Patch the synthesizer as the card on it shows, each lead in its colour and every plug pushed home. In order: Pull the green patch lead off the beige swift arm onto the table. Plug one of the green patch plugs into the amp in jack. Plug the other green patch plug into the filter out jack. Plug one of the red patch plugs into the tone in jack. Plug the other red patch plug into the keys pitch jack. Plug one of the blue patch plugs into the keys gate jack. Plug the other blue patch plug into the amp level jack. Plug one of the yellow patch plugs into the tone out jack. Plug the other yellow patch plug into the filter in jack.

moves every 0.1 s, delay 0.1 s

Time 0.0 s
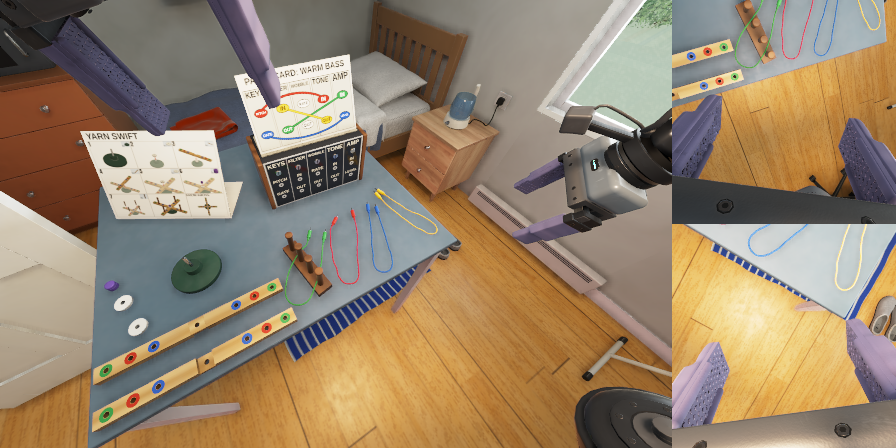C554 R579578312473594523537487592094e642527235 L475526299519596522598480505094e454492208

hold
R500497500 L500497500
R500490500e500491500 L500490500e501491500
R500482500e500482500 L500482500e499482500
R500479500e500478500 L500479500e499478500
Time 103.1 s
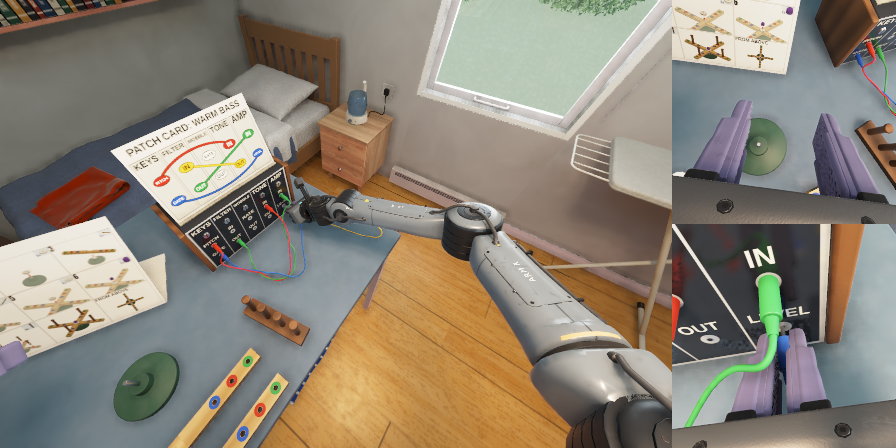C554 R457661382437557553565500576011e566599313 L391587256476577559593500538050e381553151

R491496507
R489496509
R488495510
R486494511
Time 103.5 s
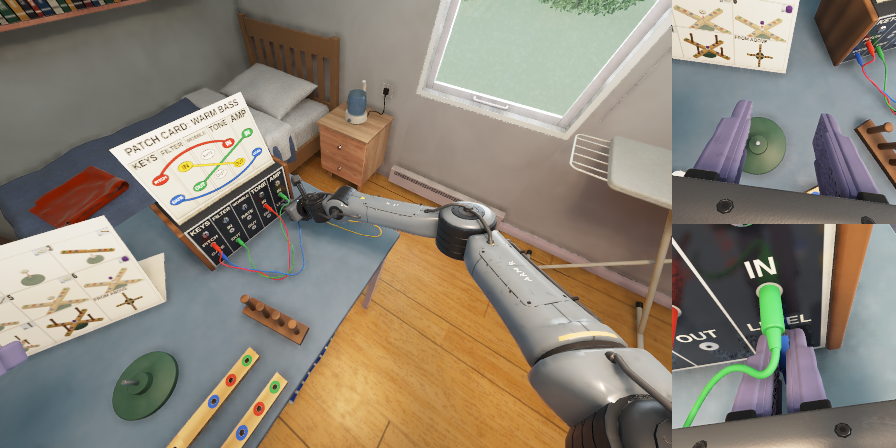C554 R455661383438558553565500576011e563598313 L391587256476577559593499538050e380553151

R486496511
R487497510
R491498507
R495498505
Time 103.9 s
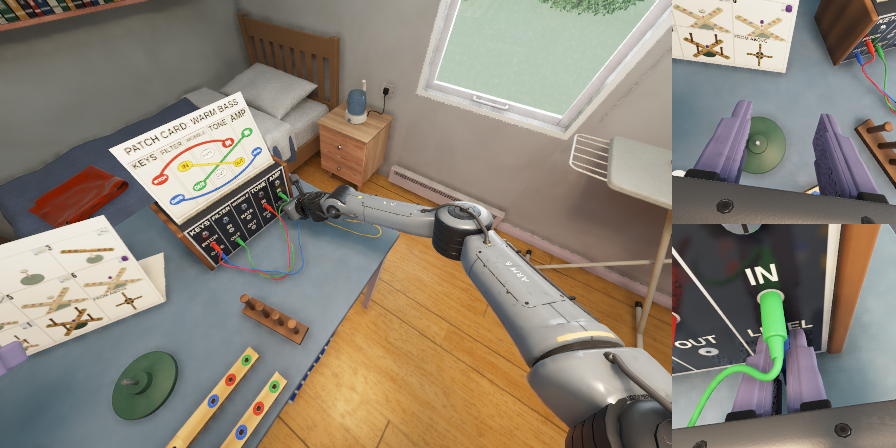C554 R454661384438558553565499576011e561598313 L391588256476577559593499538050e380553151

R497498503
R499499501
R499499500
hold
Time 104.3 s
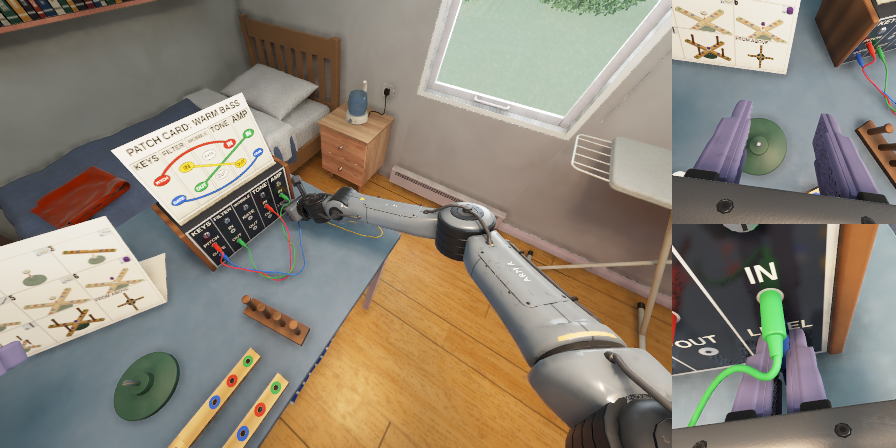C554 R455662384438557553565500576011e563599313 L391587256476577559593500538050e380553151

hold
R499499500500500501510
R500499500500500500509
hold
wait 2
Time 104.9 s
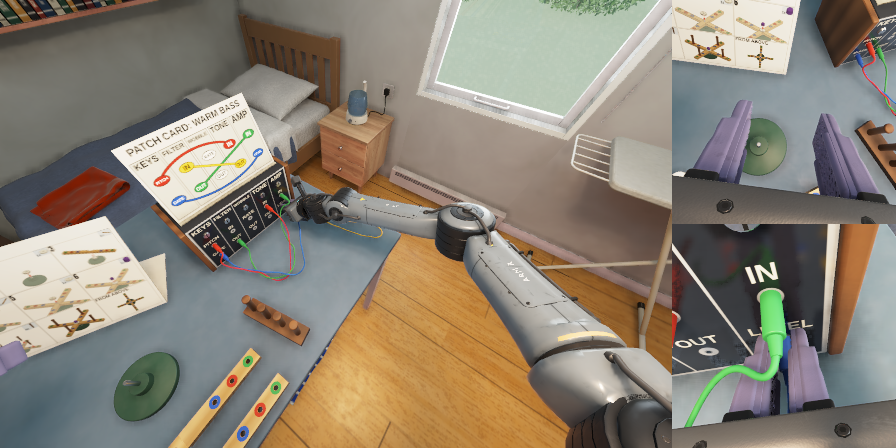C554 R455661383437557554565500576020e563599313 L391587256476577560593500538050e381553151

hold
R502500499
R507499496
R515494494
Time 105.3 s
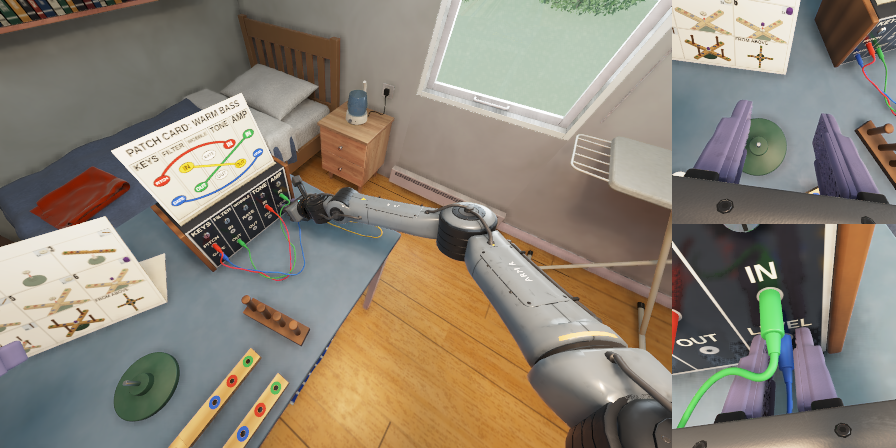C554 R456661383437557553565500576020e564599313 L391587256476577560593500538050e381554151

R524487495
R528476496
R525465497
R526467496500498500526
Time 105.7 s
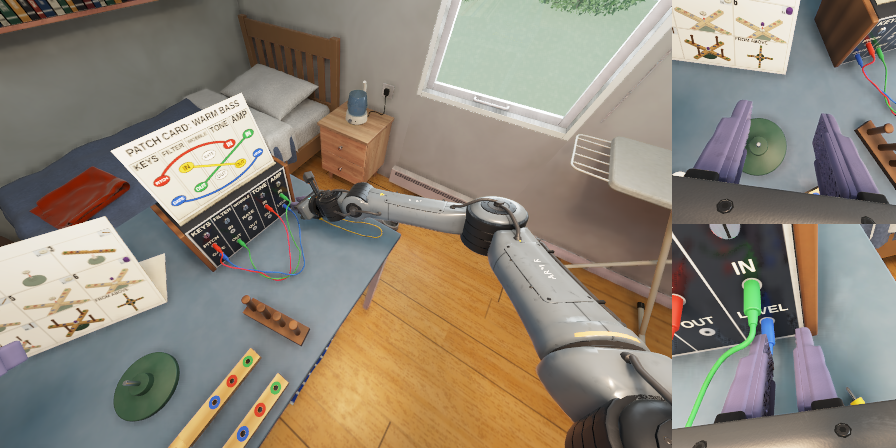C554 R466653381438557554565500576020e576595314 L391587256476577560593499538050e381554151

R532481494500496501500
R538496492500495501500
R537505493500494500500
R530508495500495500500
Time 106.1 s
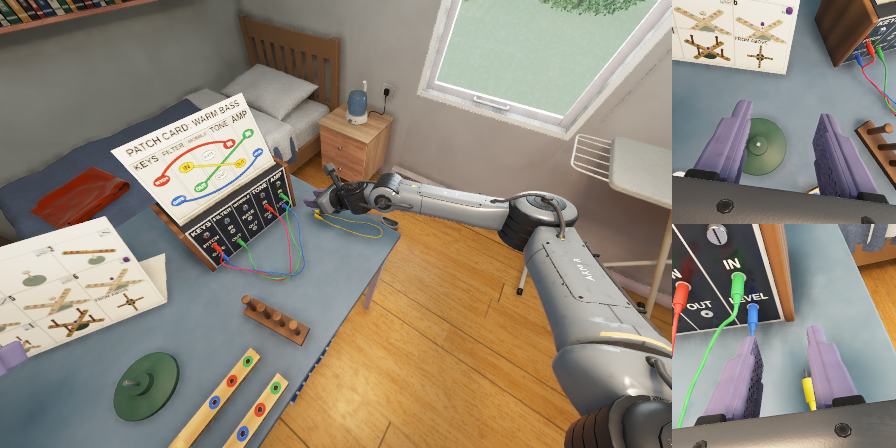C554 R481646378434556550561500580044e592590312 L391587256476577560593499538050e381554151

R520506496500497500500
R510503498
hold
R501500500
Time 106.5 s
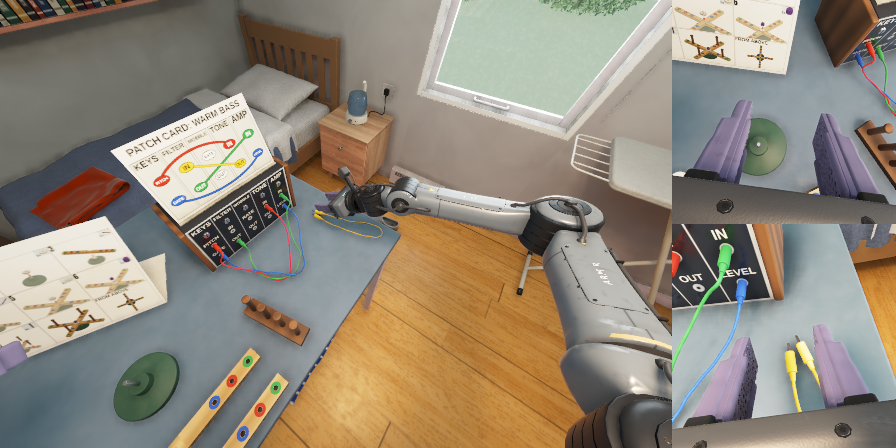C554 R489648376432556548557500582046e601590309 L391587256476577560593500538050e381554151

R500500500
hold
R499502500500500500471
R497507499
R495513500
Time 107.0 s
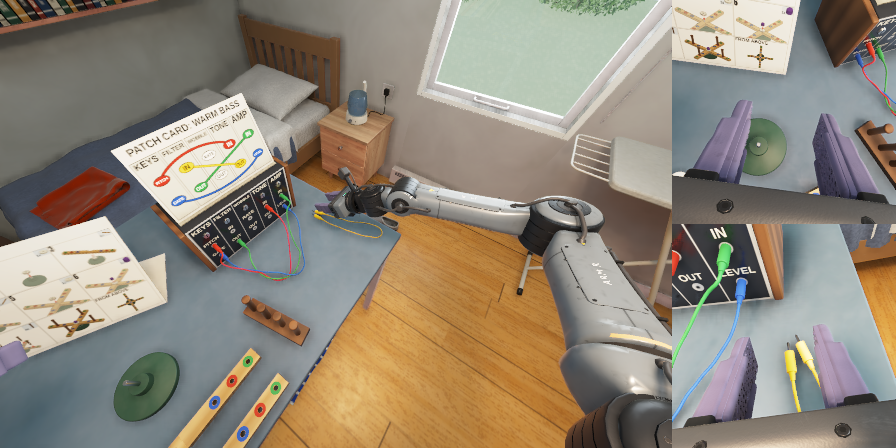C554 R489649376432556548557500582046e601590309 L391587256476577560593500538050e381554151

R493520501
R493525503
R493528504
R493529505e484511502
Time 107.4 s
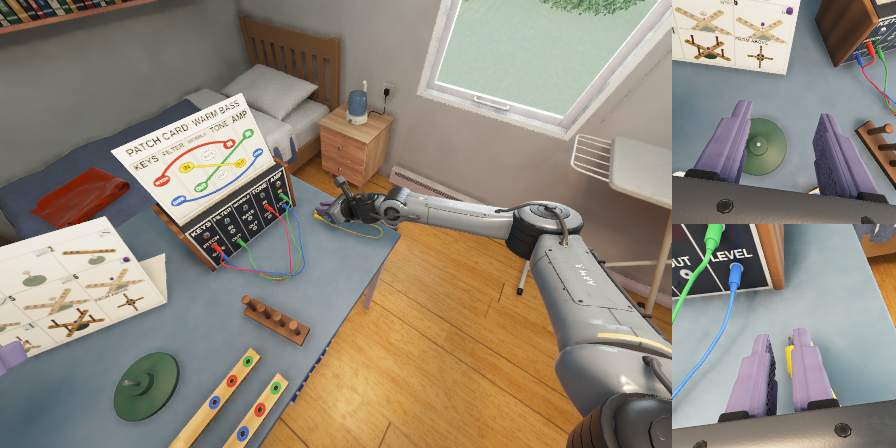C554 R486659377432556547557500582017e596594310 L391587256476577559593500538050e381553151

R493527505
R494522504
R497516502
R499509502
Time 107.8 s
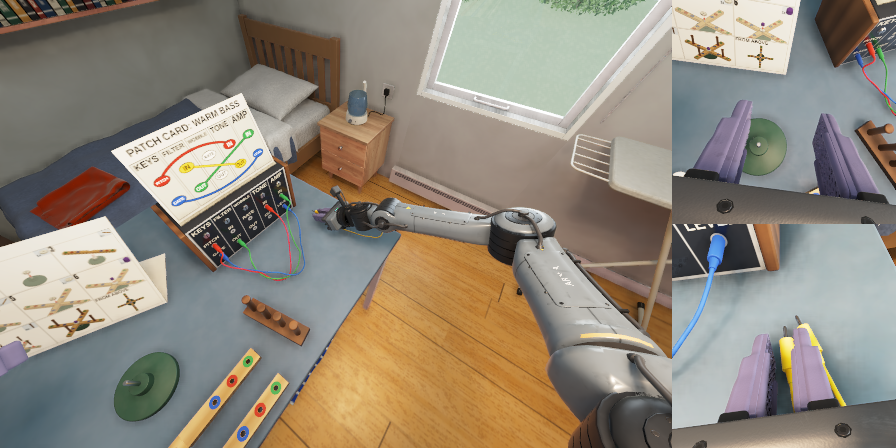C554 R483670379432556547557500582017e590599310 L391587256476577559593500538050e381554151

R500506500
hold
hold
R500501501500500500483
hold
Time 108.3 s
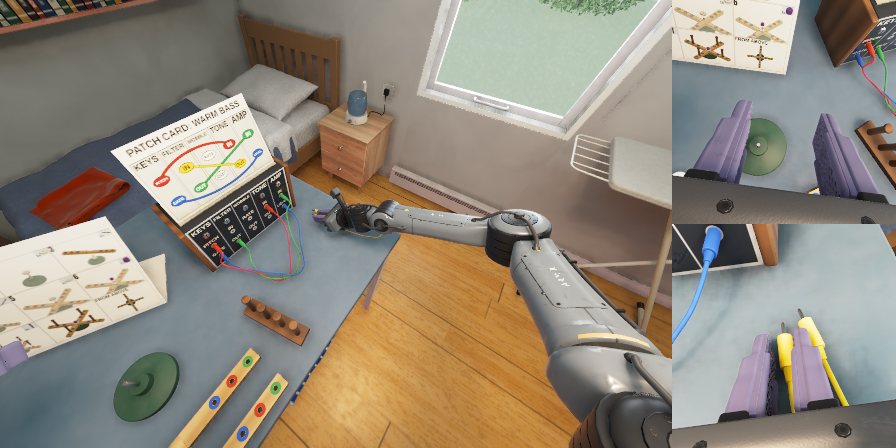C554 R483671379432556547557500582017e589600310 L391587256476577560593500538050e380554151

hold
hold
R500501501
hold
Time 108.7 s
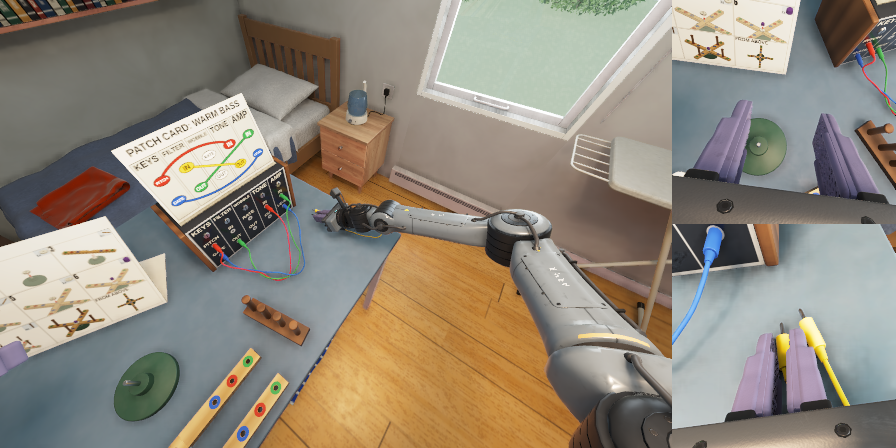C554 R483671379432556547557500582011e589600310 L391587256476577560593500538050e381554151

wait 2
R501496501
R501488500
R499474498
R496464495
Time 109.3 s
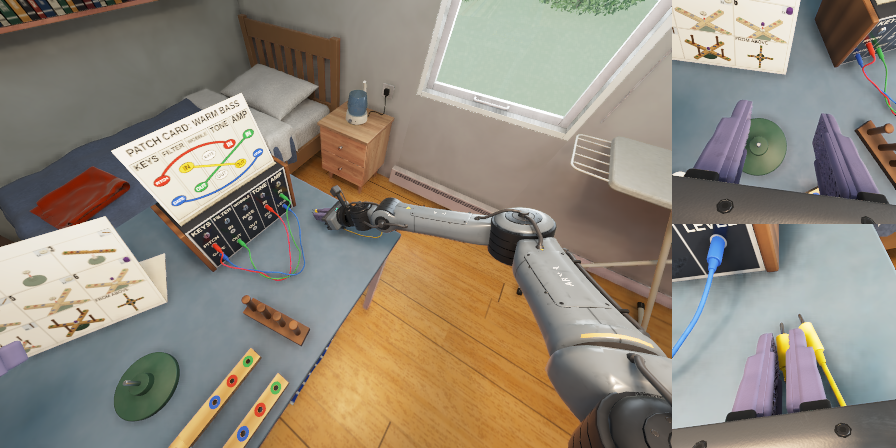C554 R483667379432556547557500582011e590599310 L391587256476577560593500538050e381554151

R491458493499501500500
R484458489499502500500
R475466484500504500500
R467477479500505500500
